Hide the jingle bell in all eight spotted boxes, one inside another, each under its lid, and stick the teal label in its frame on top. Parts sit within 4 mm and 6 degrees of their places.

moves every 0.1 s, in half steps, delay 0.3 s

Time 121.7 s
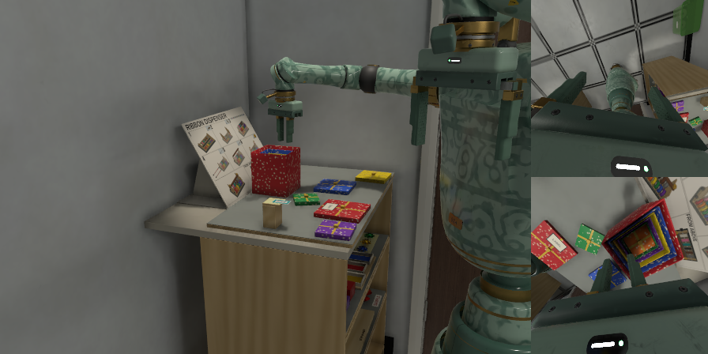C516 R514581617499600500433500575028e585533632 L563540399500600499439501580110e621514368

R528506461500538500500
R525512466498534499500
R521520473498528499500
R517538475500524500500
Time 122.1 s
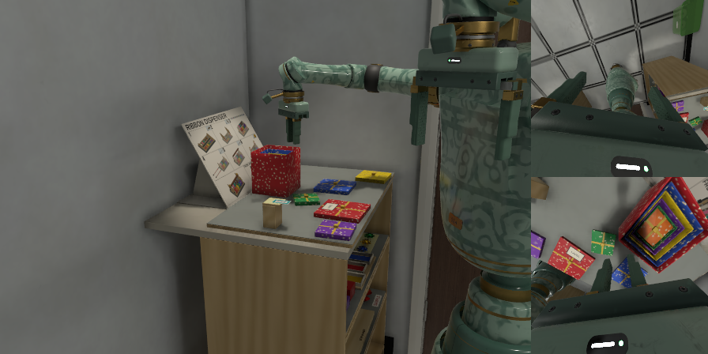C516 R520581609500600501457499590028e588533634 L563540399500600499439501580110e621514368

R517562475500524500500
R520582475498524499500e502508501
R521594473498526499500
R516592477499524502500
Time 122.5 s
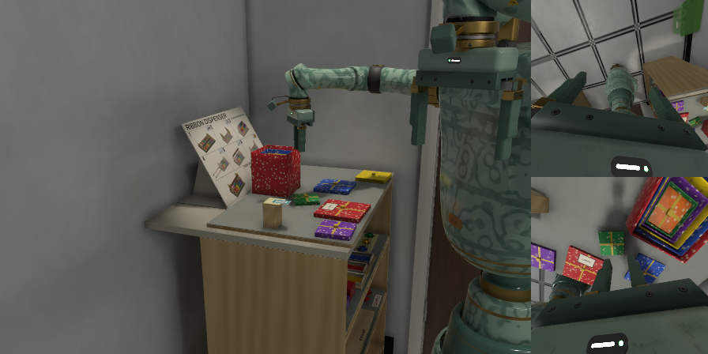C516 R524585604500600501474499597028e590533635 L563540399500600499439501580110e621514368

R512584484499516502500
R506564492499508502500
R504542498
R503522500
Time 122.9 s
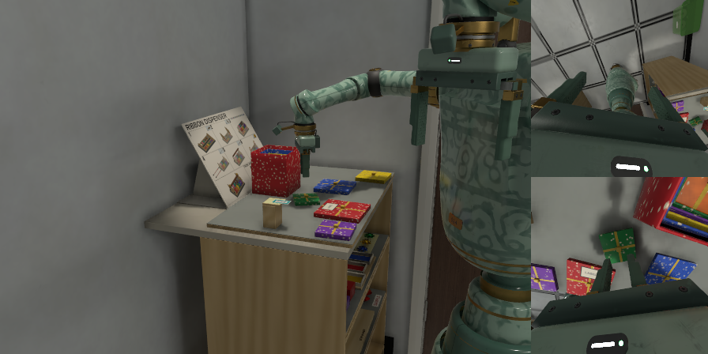C516 R528606598500600500494500600028e590536634 L563540399500600499439501580110e621514368

hold
R500500500
hold
hold
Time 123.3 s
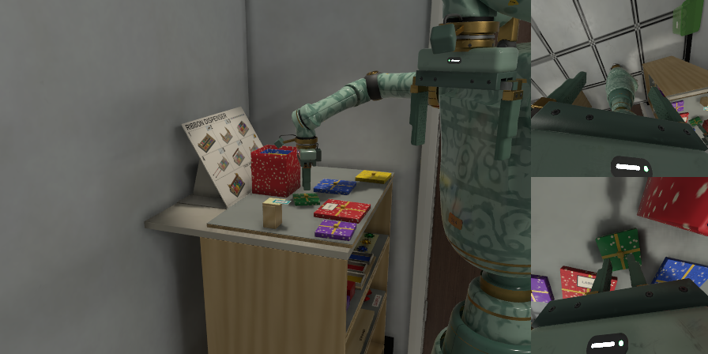C516 R529615597500600500496500600028e589539634 L563540399500600499439501580110e621514368

R500506500
R499514502
R500524503
R500530503
R500526503
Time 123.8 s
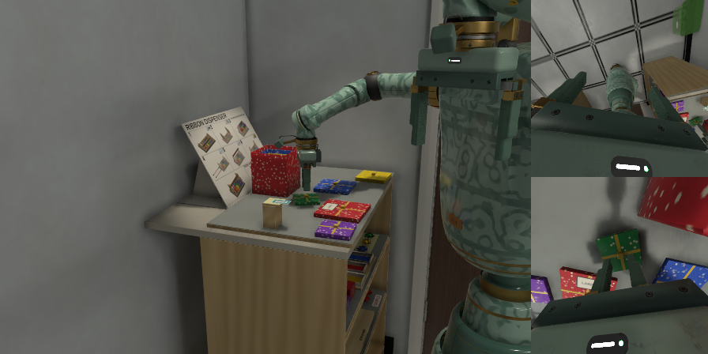C516 R529616597500600500496500600028e589539634 L563540399500600499439501580110e621514368

R499518502
hold
hold
hold
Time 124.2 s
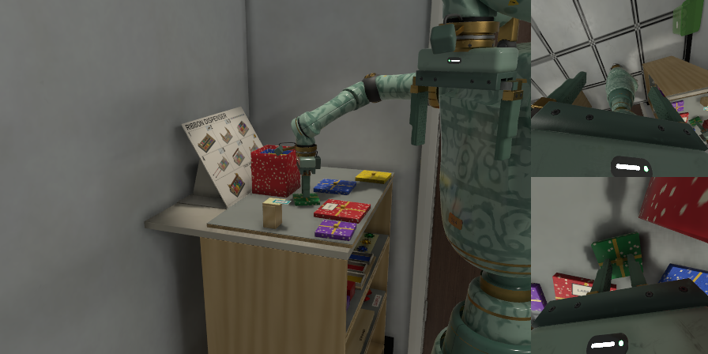C516 R529621598500600500496500600028e588540633 L563540399500600499439501580110e621514368

R501500498500500500472
hold
hold
R502500501
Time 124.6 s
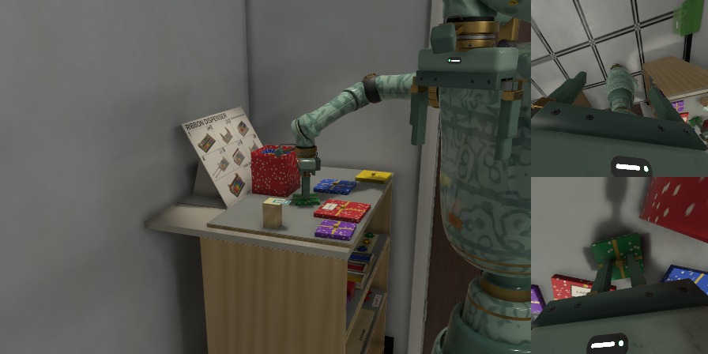C516 R529622598500600500496500600024e587541633 L563540399500600499439501580110e621514368

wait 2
R500490500
R500478500
R500458500
R503440500
R500420500
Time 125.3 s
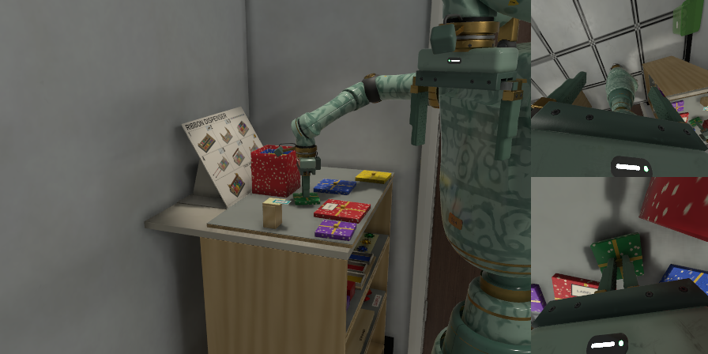C516 R529621598500600500496500600012e588541633 L563540399500600499439501580110e621514368

R499406502
R499398502501502498500
R500398503
R499410504500502500500
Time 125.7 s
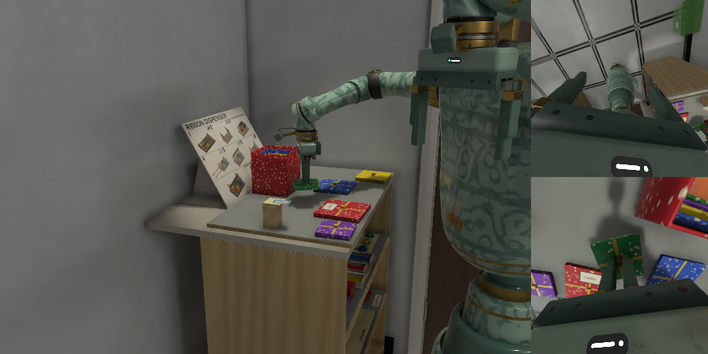C516 R529607598500600500496500600012e590538634 L563540399500600499439501580110e621514368

R497424508500504500500
R487444520500508500500
R475460534500514500500
R462472551500524500500
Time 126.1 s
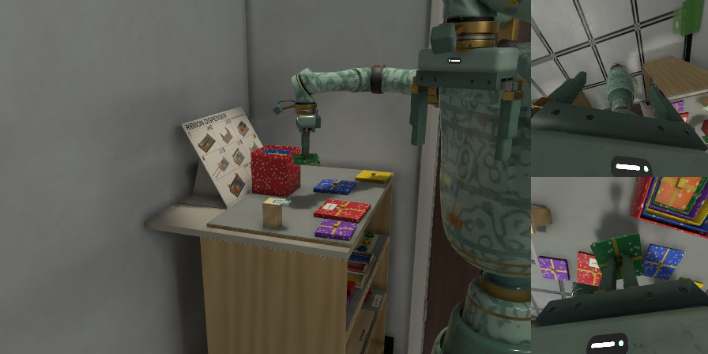C516 R528587598499600500498500600012e592534635 L563540399500600499439501580110e621514368

R452476567500530500500e475486490
R443482578500534500500
R442488579502536501500
R449496574502534501500
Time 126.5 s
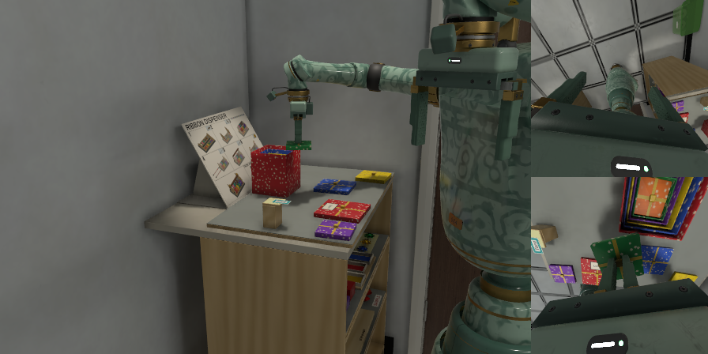C516 R522579607500600500511500599012e590532634 L563540399500600499439501580110e621514368

R455502563502528501500
R466514549502520501500
R477524533502514501500
R489526517502508501500
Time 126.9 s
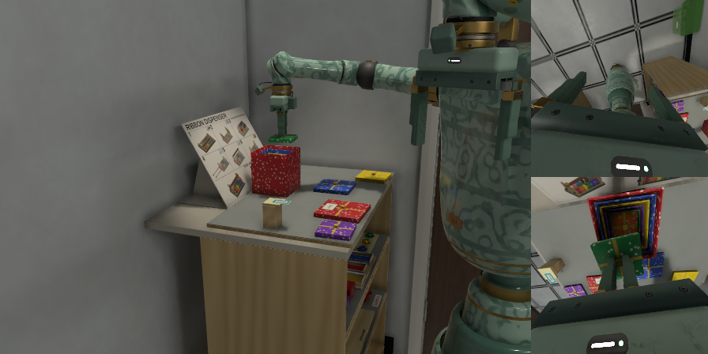C516 R510577623501600499535501594012e583530631 L563540399500600499439501580110e621514368

R495522506
hold
hold
hold
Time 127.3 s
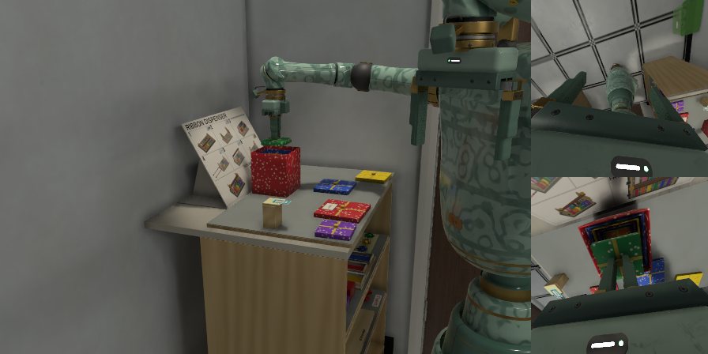C516 R506581629500600500543500590012e579531629 L563540399500600499439501580110e621514368

R499506502
R498516503
R496530502
R497542500
R500550500
